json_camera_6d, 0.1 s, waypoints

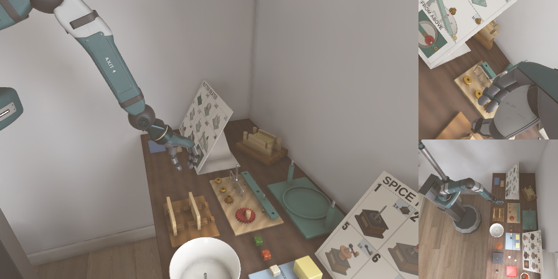R -84 88 904, 6 90 44, 90 -24 37, 20, tips 15 29 124, 24 64 125, 6 65 125. Base. Camera 1456, -2 -87 -50
{"arm": {"position": [-0.084, 0.088, 0.904], "rotation": [-0.438, -0.368, 0.820, 0.897, -0.242, 0.371], "gripper": 0.020, "thumb": [0.015, 0.029, 0.124], "index": [0.024, 0.064, 0.125], "middle": [0.006, 0.065, 0.125]}, "base": [0.000, 0.000, 0.000]}

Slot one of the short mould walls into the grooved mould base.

{"arm": {"position": [-0.100, 0.135, 0.847], "rotation": [-0.339, -0.384, 0.859, 0.940, -0.184, 0.289], "gripper": 0.021, "thumb": [0.015, 0.029, 0.124], "index": [0.024, 0.065, 0.125], "middle": [0.006, 0.065, 0.125]}, "base": [-0.001, 0.000, 0.000]}
